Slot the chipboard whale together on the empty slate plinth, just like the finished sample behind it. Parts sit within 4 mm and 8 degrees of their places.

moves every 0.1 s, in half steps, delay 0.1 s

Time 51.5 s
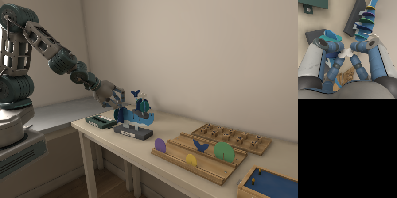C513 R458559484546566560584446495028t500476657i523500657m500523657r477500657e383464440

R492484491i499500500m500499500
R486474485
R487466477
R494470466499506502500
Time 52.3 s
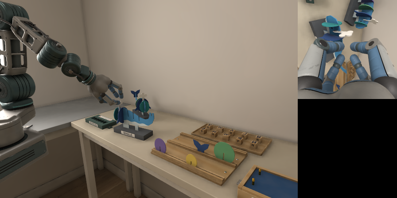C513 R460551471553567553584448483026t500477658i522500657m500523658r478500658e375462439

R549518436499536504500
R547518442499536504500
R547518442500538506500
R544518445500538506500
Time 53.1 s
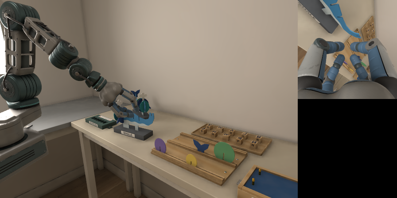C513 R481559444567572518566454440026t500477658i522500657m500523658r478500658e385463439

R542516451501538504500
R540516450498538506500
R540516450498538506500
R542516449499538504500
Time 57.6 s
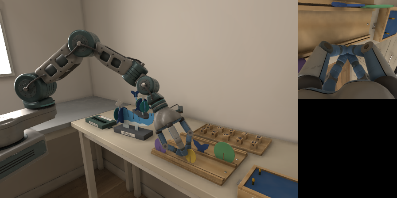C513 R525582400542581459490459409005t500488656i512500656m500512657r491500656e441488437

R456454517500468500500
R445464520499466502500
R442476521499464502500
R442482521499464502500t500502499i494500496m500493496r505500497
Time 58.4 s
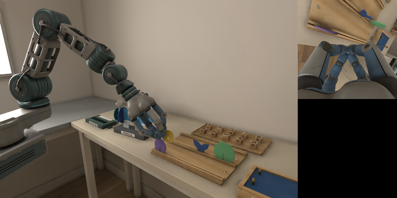C513 R505569409556581483534458416007t500487657i513500657m500513657r489500656e414471434

R460490533499464502500
R463490536501464503500
R468490538502462501500
R472490539500462500500
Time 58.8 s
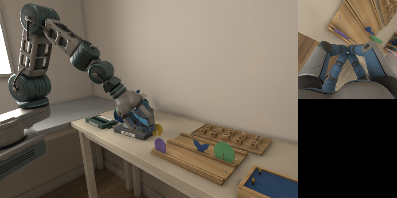C513 R496567416558581498556458428007t500487656i513500657m500513657r489500657e405467433

R473492542499464502500
R475490544501464503500
R478490547501462503500
R482492547500462500500
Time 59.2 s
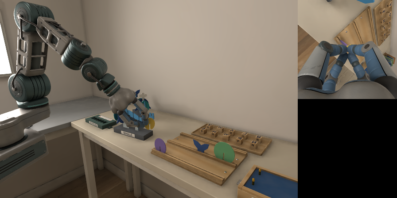C513 R489565426556581514574458447007t500487656i513500657m500513657r489500657e401465433

R485492552500464500500
R486490554501464503500
R487490557501462503500
R489492559500464500500
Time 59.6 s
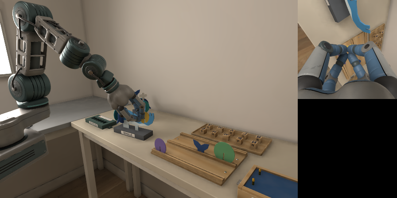C513 R486563438550582529586459469007t500487656i513500657m500513657r489500657e400465433

R487492563500464500500
R486492567502464501500
R487498563502470501500
R487502557500478500500
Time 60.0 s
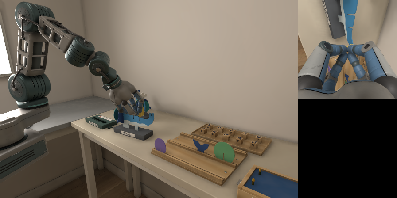C513 R482561452540582541591459494007t500487656i513500657m500513657r489500657e402465434

R490508541500488500500
R494512523
hold
R499502502
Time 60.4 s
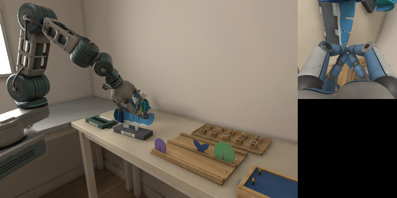C513 R480562461535582545591459503007t500487656i513500657m500513657r489500657e403466436

hold
hold
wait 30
R500502500
R500506500
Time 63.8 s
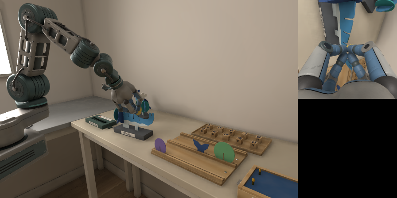C513 R480563461535582545591459503007t500487656i513500657m500513657r489500657e403466436

R500512500499500496500
R500514500
R498516499
R500524500
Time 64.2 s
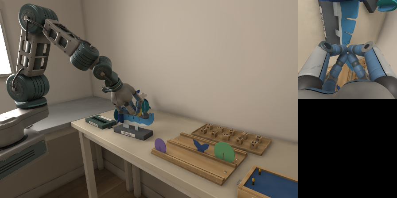C513 R480565461537581545590457503007t500487656i513500657m500513657r489500657e404467435

R500530500
R500524500
R500516500
R500512500
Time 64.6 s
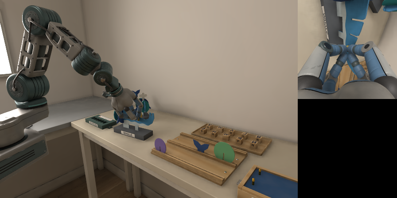C513 R480570461537581545590457503007t500487656i513500657m500513657r489500657e407468435

R498514499
R498522499
R500526500e512518496
R500520500
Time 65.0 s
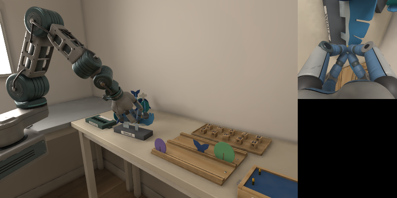C513 R480575461536581545591458503007t500487656i513500657m500513657r489500657e409469434

R498510499
R500506500
hold
hold
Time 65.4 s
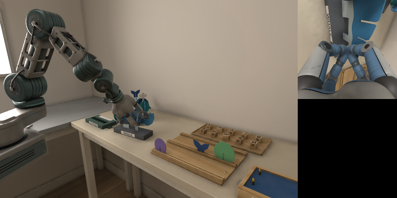C513 R480577461537581545590457503007t500487656i513500657m500513657r489500657e410471434

R500500500
hold
hold
hold
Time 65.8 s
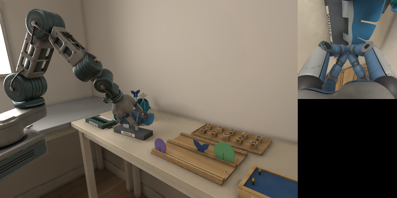C513 R480577461537581545590457503007t500487656i513500657m500513657r489500657e410471434

hold
hold
hold
hold
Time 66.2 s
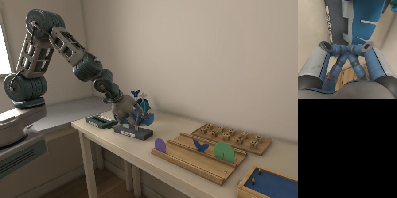C513 R480577461537581545590457503007t500487656i513500657m500513657r489500657e410471434

hold
hold
hold
hold
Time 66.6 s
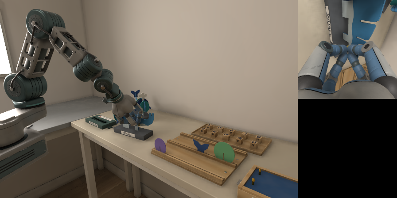C513 R480577461537581545590457503007t500487656i513500657m500513657r489500657e410471434

hold
hold
hold
hold
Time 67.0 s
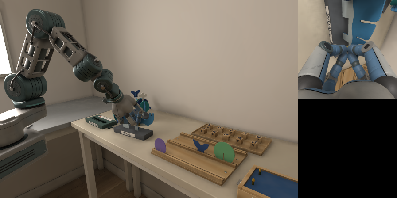C513 R480577461537581545590457503007t500487656i513500657m500513657r489500657e410471434

hold
hold
hold
hold
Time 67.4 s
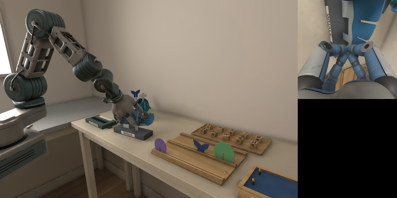C513 R480577461537581545590457503007t500487656i513500657m500513657r489500657e410471434

hold
hold
hold
hold
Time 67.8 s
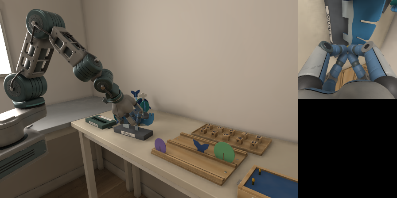C513 R480577461537581545590457503007t500487656i513500657m500513657r489500657e410471434

hold
hold
hold
hold
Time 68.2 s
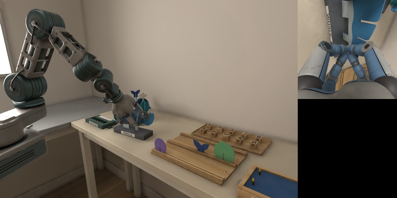C513 R480577461537581545590457503007t500487656i513500657m500513657r489500657e410471434

hold
hold
hold
hold
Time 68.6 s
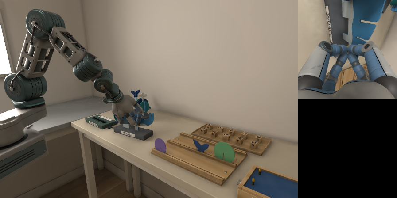C513 R480577461537581545590457503007t500487656i513500657m500513657r489500657e410471434

hold
hold
hold
hold
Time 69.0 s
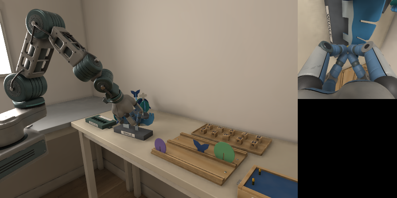C513 R480577461537581545590457503007t500487656i513500657m500513657r489500657e410471434

hold
hold
hold
hold
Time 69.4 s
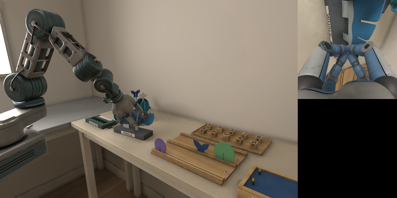C513 R480577461537581545590457503007t500487656i513500657m500513657r489500657e410471434

hold
hold
hold
hold
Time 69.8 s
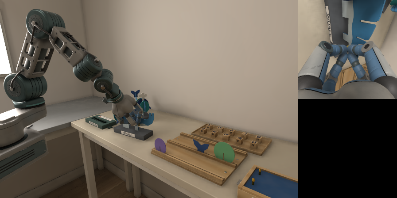C513 R480577461537581545590457503007t500487656i513500657m500513657r489500657e410471434

hold
hold
hold
hold
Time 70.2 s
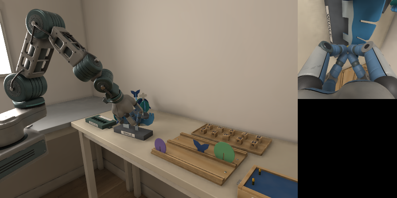C513 R480577461537581545590457503007t500487656i513500657m500513657r489500657e410471434

hold
hold
hold
hold
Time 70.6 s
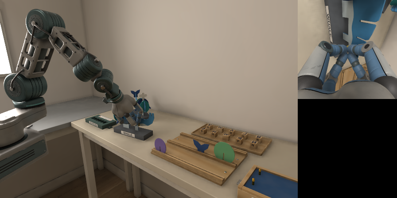C513 R480577461537581545590457503007t500487656i513500657m500513657r489500657e410471434

hold
hold
hold
hold
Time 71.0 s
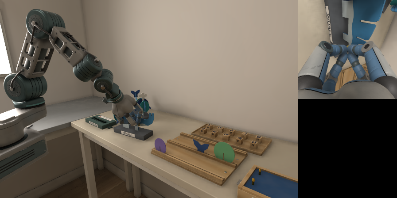C513 R480577461537581545590457503007t500487656i513500657m500513657r489500657e410471434

hold
hold
hold
hold
Rt500499500i498500499m500497498r501500499
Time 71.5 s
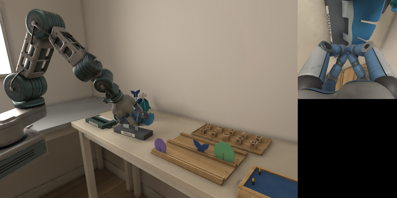C513 R480577461537581545590457503007t500487656i513500657m500513657r489500657e410471434

R498500499t500496501i502500500m500502499r496500500
R499500497t500492501i508500500m500507500r490500501
R499500497t500492501i509500501m500508501r489500501
R499500497m500507501
R497498497
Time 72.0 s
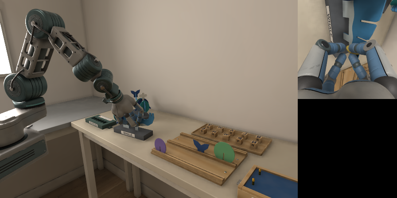C513 R480577461537581545590457503020t500480657i519500657m500519657r481500657e410471433

R494492494i501500500
R489486488
R484478480
R481472475500502500500
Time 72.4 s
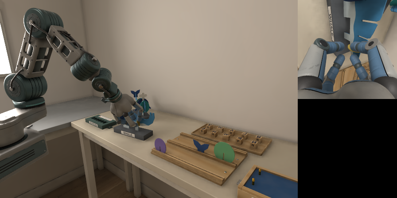C513 R478575459537581545590457503026t500478658i522500658m500523658r478500657e408470433

R486476472499516502500
R494484473501530503500
R504492474501536503500
R510496476499536502500
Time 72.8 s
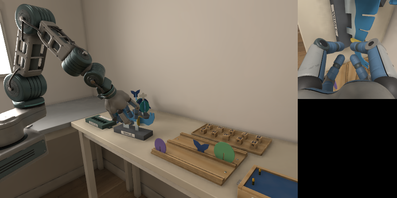C513 R476570453541582541591458493026t500478658i522500658m500523658r478500657e401467433

R513500479499536502500
R515502482500538500500
R514502484500538500500
R513502485499538502500
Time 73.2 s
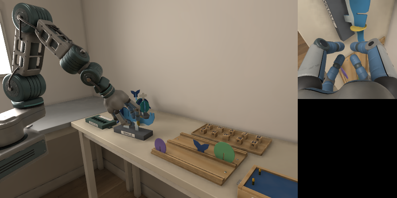C513 R479570448550582529585459468026t500478658i522500658m500523658r478500657e398465436

R514502484499538502500
R514504484499538502500
R513504485499536502500
R515504488500536500500
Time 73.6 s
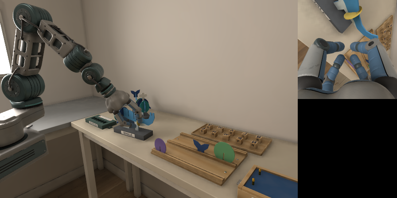C513 R482571444555583514573461445026t500478658i522500658m500523658r478500657e397465439

R515504488500538500500
R515504486499538502500
R515504486499538502500
R515506486499538502500
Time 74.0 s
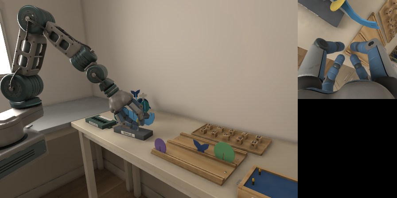C513 R485572441555583498556461427026t500478658i522500658m500523658r477500657e398466443

R515506486499538502500
R515506486500538500500
R518506485500538500500
R518506485499536502500
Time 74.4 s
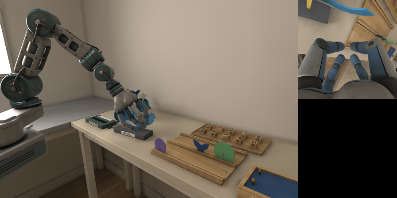C513 R488573437552584483533462414026t500478658i522500658m500523658r477500657e403469447

R518510485501536503500
R518512483500538500500
R519514481500538500500
R521516482499534502500
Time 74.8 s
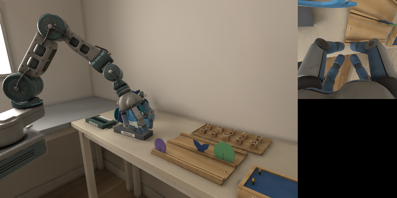C513 R492575433544585470508463408026t500478658i522500658m500523658r477500657e410473451

R521520482499522502500
R518522483
R509514491
hold
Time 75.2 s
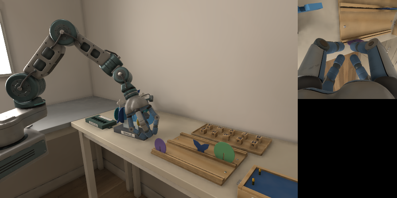C513 R496579429537585463493463408026t500478658i522500658m500523658r478500657e419477452

hold
R504512495
R508526490500502500500
R513530487
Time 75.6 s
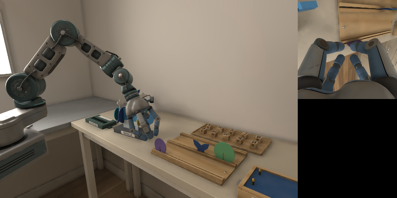C513 R497581428538585463493463408026t500478658i522500658m500523658r478500657e420478452

R512526489
R507518492
R504510495
R501504498
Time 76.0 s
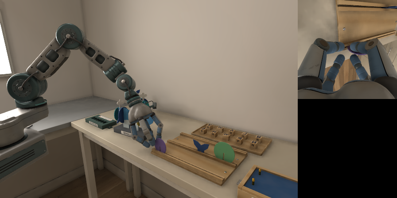C513 R499586426537585462492463408026t500478658i522500658m500523658r478500657e424481451

hold
hold
R500500500
Rt500505500i495500500m500494500r505500500
hold
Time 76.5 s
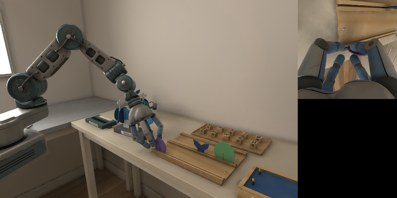C513 R499587426537585462492463408026t500478658i522500658m500523658r478500657e425482451

Rt500506500i495500500m500494500r505500500
Rt500506500i494500500m500494500r505500500
Rt500506500i494500500m500494500r505500500
Rt500506500i494500500m500494500r505500500
